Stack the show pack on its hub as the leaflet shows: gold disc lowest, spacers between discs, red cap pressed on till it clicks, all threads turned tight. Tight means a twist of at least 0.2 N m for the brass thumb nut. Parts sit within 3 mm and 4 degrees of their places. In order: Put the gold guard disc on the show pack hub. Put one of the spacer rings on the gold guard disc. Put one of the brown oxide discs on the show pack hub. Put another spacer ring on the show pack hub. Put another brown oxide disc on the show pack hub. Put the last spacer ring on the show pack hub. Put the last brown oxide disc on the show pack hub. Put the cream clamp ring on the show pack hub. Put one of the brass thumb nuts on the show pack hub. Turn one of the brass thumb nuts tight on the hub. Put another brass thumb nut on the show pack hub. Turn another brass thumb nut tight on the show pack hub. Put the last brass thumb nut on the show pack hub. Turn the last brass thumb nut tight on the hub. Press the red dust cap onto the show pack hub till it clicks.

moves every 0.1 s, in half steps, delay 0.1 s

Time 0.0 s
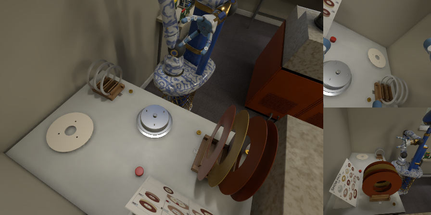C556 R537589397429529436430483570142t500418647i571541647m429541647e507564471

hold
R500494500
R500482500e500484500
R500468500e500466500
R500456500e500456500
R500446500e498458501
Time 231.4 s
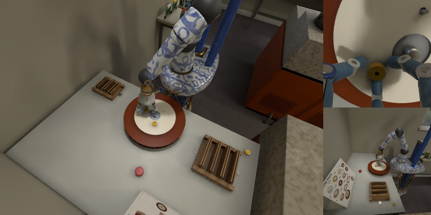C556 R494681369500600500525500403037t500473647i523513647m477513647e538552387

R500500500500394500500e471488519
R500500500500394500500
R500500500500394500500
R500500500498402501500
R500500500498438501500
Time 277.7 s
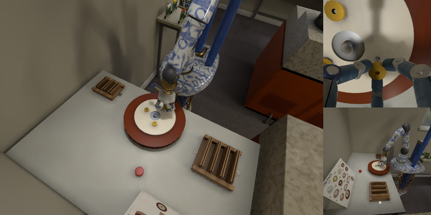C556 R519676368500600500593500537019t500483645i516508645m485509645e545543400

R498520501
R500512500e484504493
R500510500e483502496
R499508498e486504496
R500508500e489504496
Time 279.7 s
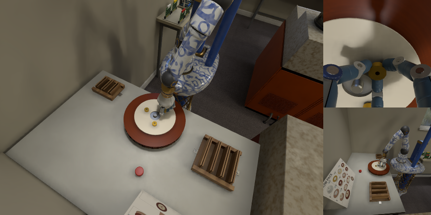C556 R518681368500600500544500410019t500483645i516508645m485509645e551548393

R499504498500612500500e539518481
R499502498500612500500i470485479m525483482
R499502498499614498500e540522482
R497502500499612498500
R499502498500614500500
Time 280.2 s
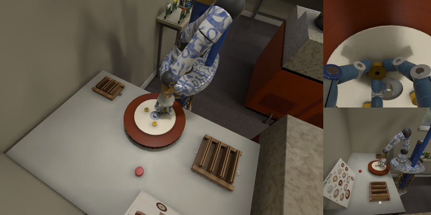C556 R518681368500600500445500416019t500482645i516509645m485508645e562553389

R497502500500614500500e541526484
R497502500500614500500
R497502500500612500500
R497502500500612500500e537530488
R498502501500612500500
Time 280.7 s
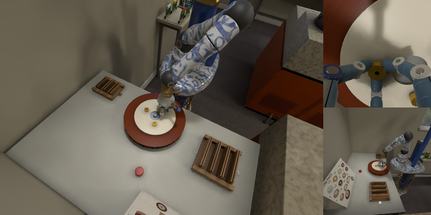C556 R518681368501600500400501504019t500482646i515509645m484508645e571559385

R498500501501614502500
R498500501501614502500e534530487
R498502501500612500500
R498502501500612500500t500523487i472484480m527485481e529532488
R498500501500612500500
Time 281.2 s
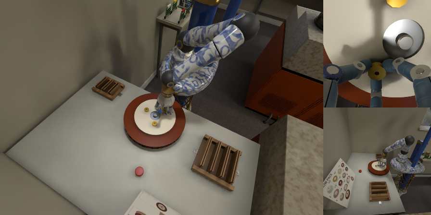C556 R518681368501600500453500588019t500482646i515509645m484507645e579567382

R500500500500614500500
R500500500500612500500e525530492
R500500500500612500500
R500500500500612500500
R499500498502602499500e518526493
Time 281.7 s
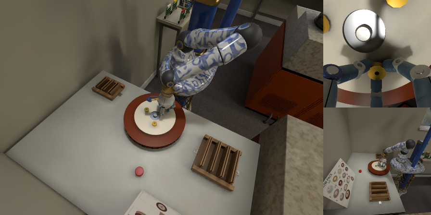C556 R519681368500600499552501585019t500482646i515509645m484508645e585573381

R499500498502566499500
Ri473483480m528485481
R498500501500504500500
hold
Rt500517491i479486486m522488487
Rt500506497i492495496m508496496
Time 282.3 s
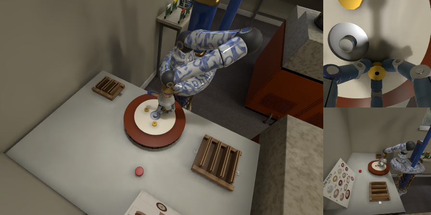C556 R518681368500600500575500567020t500482646i515509645m484508645e586576380

R500500500500498500500t500499500i500501500m499500500
Rt500499500i501501500m499500500
R500500500500496500500t500499500i501501500m499501500
R500500500500482500500t500498500i501501500m499501500
R500500500500464500500t500495500i504502500m496503500
R500498500500436500500t500494500i505502500m496503500
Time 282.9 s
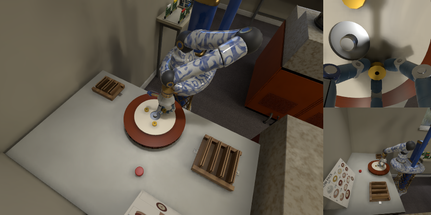C556 R519681368500600500567500574026t500479646i518511646m481510646e586574381

R499498498500410500500i505502501e487482503
R500500500500398500500t500498501m498502501
R500500500500396500500e484478506
R498500501500394500500
R500498500498394501500e481476508
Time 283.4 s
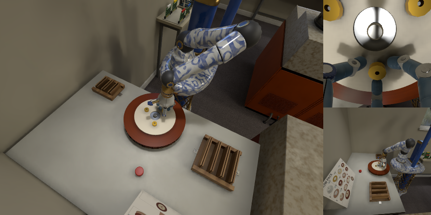C556 R518681368500600500488500599037t500474647i523513647m477513647e581569382

R500498500498396501500t500499500
R500500500500396500500
R500500500500396500500e474476509
R500500500500396500500
R500500500500396500500
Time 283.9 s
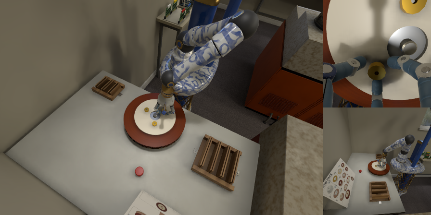C556 R518681368500600500411500546037t500473647i523513647m477513647e575562385

R499498498500396500500e469474510
R498498501500394500500
R500498500500394500500e469476510
R500500500500396500500
R500500500500396500500
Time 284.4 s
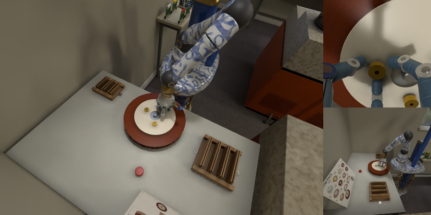C556 R518681368500600500412500452037t500473647i523513647m477513647e566555387

R500500500500396500500e466480513
R500498500500396500500
R500498500500394500500
R500500500500396500500e466484513
R500500500500396500500
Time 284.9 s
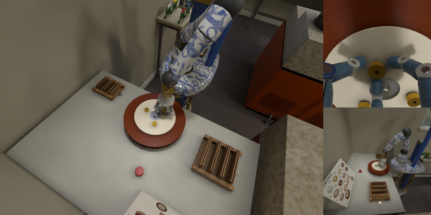C556 R518681368500600500491500400037t500473647i523513647m477513647e556549391

R500500500500396500500
R498498501500396500500e469488510
R500500500500396500500
R502500499500396500500
R499500498498396501500
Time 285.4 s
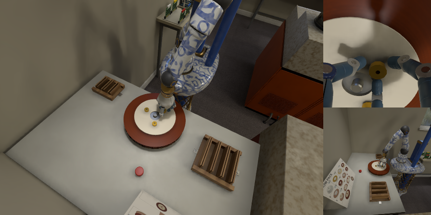C556 R519681368500600500577500436037t500473647i523513647m477513647e547546394

R498500501500396500500
R500500500501404502500e480496507
R500500500500438500500
hold
hold
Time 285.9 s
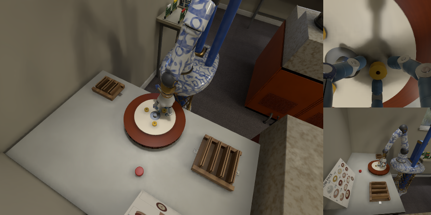C556 R518681368500600500600500507037t500473647i523513647m477513647e541545396

hold
Rt500503500i498499500m503498500
Rt500509500i493496500m508496500
Rt500504499i497498499m503498499
Rt500511496i486492494m513492494
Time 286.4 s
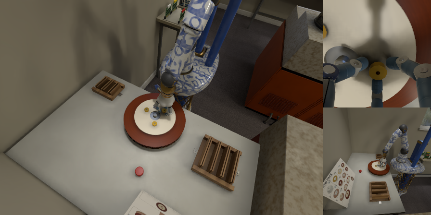C556 R518681368500600500600500507027t500479647i519511647m482511647e541545396

Rt500504500i497498500m503498500
R500500500500504500500t500500501i501501501m498501501
R500498500500512500500t500506497i489494495m510494495
R500500500500526500500t500516491i477487486m522487486
R500500500500560500500t500522486i470484478m529483478
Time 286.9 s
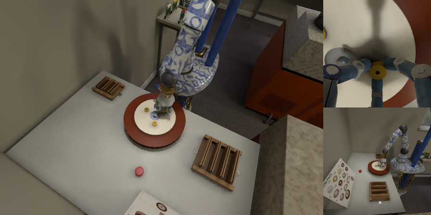C556 R518681368500600500600500497021t500482645i517509646m484509645e542545396

R500500500500590500500t500521488i471485479m528484480e532506489
R500498500500606500500
R500498500500608500500i472485480
R500498500500608500500
R500498500500606500500e539512488
